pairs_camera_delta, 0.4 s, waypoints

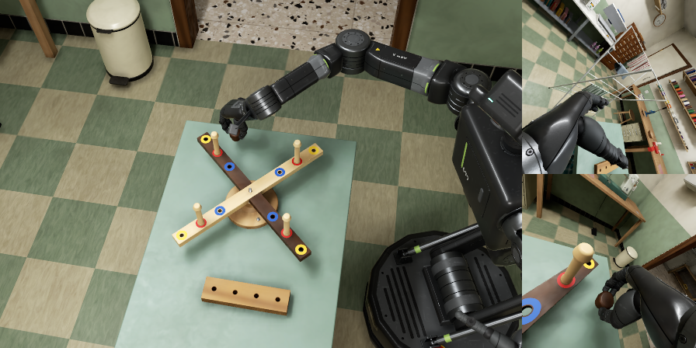R -75 -123 1738, 3 54 84, -76 -53 37, 27, tips 15 24 124, 24 66 125, 6 66 125, -10 40 60, -21 40 54. L 348 313 1078, -94 -22 25, 27 -94 20, 96, tips 15 12 123, 21 -106 124, 4 -106 125, -13 -107 122, -28 -104 102. Base. Camera 1464, -4 -55 -84

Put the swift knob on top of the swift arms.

R: position x=+4 y=-23 z=-88 rotation rx=-0.5 ry=-7.1 rz=-10.8 grip=-15 thumb thumb_x=+2 thumb_y=+16 thumb_z=-4 index index_x=-1 index_y=-9 index_z=-3 middle middle_x=+0 middle_y=-6 middle_z=-2 ring ring_x=+0 ring_y=+1 ring_z=-3 little little_x=+0 little_y=+1 little_z=-2 | L: position x=+0 y=+0 z=+0 | base forward=+0 left=+0 turn_left=+0.0
